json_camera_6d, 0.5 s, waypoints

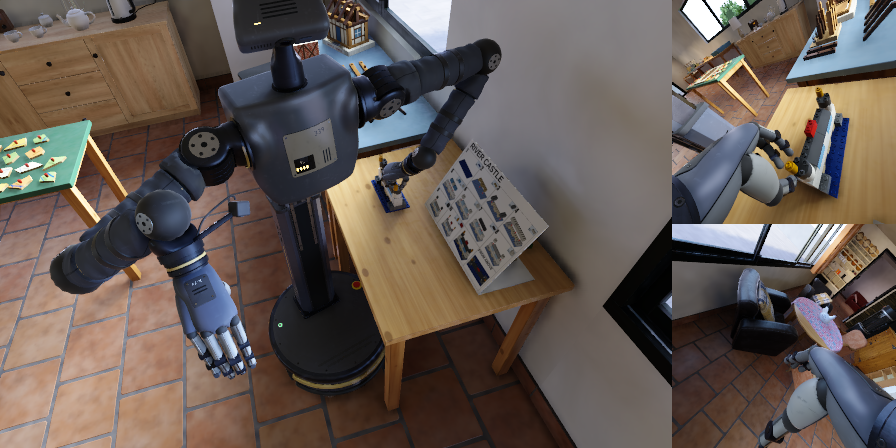R -164 178 640, 8 68 73, 48 61 -62, 96, tips 15 -12 123, 21 106 124, 4 106 125, -13 107 122, -28 104 102. L 213 -139 1402, 14 57 81, 86 35 -39, 21, tips 14 -26 124, 26 -67 126, 4 -57 122, -10 -42 57, -22 -41 52. Base. Camera 1075, -8 -68 -73
{"right": {"position": [-0.164, 0.178, 0.640], "rotation": [0.872, -0.405, 0.276, 0.483, 0.613, -0.625], "gripper": 0.096, "thumb": [0.015, -0.012, 0.123], "index": [0.021, 0.106, 0.124], "middle": [0.004, 0.106, 0.125], "ring": [-0.013, 0.107, 0.122], "little": [-0.028, 0.104, 0.102]}, "left": {"position": [0.213, -0.139, 1.402], "rotation": [0.499, -0.748, 0.438, 0.856, 0.345, -0.386], "gripper": 0.021, "thumb": [0.014, -0.026, 0.124], "index": [0.026, -0.067, 0.126], "middle": [0.004, -0.057, 0.122], "ring": [-0.010, -0.042, 0.057], "little": [-0.022, -0.041, 0.052]}, "base": [0.000, 0.000, 0.000]}

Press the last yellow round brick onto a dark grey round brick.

{"right": {"position": [-0.165, 0.178, 0.640], "rotation": [0.871, -0.405, 0.276, 0.483, 0.613, -0.625], "gripper": 0.096, "thumb": [0.015, -0.012, 0.123], "index": [0.021, 0.106, 0.124], "middle": [0.004, 0.106, 0.125], "ring": [-0.013, 0.107, 0.122], "little": [-0.028, 0.104, 0.102]}, "left": {"position": [0.230, -0.237, 1.359], "rotation": [0.499, -0.748, 0.438, 0.856, 0.345, -0.385], "gripper": 0.059, "thumb": [0.015, -0.010, 0.125], "index": [0.024, -0.084, 0.125], "middle": [0.006, -0.085, 0.125], "ring": [-0.010, -0.041, 0.063], "little": [-0.022, -0.040, 0.058]}, "base": [0.000, 0.000, 0.000]}
